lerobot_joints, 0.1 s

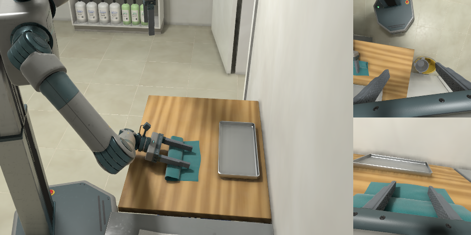R joints 44 43 -104 108 -33 -94 -61, 592 -309 21, 91 -32 -26, -33 -94 0, 89. L joints 100 40 -82 115 -77 100 -104, 524 179 380, 0 0 -100, 0 100 0, 128. Torso joints 847. Camera 300 -1479 1128, 16 78 -60, 98 -21 0
{"right_j1.pos": 44.0, "right_j2.pos": 43.1, "right_j3.pos": -104.4, "right_j4.pos": 107.7, "right_j5.pos": -33.2, "right_j6.pos": -93.5, "right_j7.pos": -60.6, "right_grip.pos": 70, "left_j1.pos": 99.8, "left_j2.pos": 40.3, "left_j3.pos": -81.8, "left_j4.pos": 115.1, "left_j5.pos": -76.9, "left_j6.pos": 99.9, "left_j7.pos": -103.6, "left_grip.pos": 100, "t1.pos": 846.6}

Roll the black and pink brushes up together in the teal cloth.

{"right_j1.pos": 44.4, "right_j2.pos": 43.2, "right_j3.pos": -103.9, "right_j4.pos": 106.1, "right_j5.pos": -32.8, "right_j6.pos": -91.4, "right_j7.pos": -59.6, "right_grip.pos": 70, "left_j1.pos": 99.8, "left_j2.pos": 40.3, "left_j3.pos": -81.8, "left_j4.pos": 115.0, "left_j5.pos": -76.9, "left_j6.pos": 99.9, "left_j7.pos": -103.6, "left_grip.pos": 100, "t1.pos": 846.4}
